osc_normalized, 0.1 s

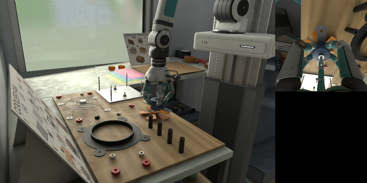R 413 -105 903, 1 1 -100, 55 -84 0, 46, tips 0 -31 146, 30 -10 146, 18 25 146, -18 25 146, -29 -9 146. Base. Camera 1072 445 1243, -66 -67 -33, -71 70 1

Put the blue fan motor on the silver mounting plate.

[-0.027, -0.145, 0.012, 0.001, 0.002, -0.023, 0.61, 0.000, 0.000, 0.000, 0.000, 0.000, 0.000, 0.000, 0.000, 0.000, 0.000, 0.000, 0.000, 0.000, 0.000, 0.000, 0.000, 0.000, 0.000]
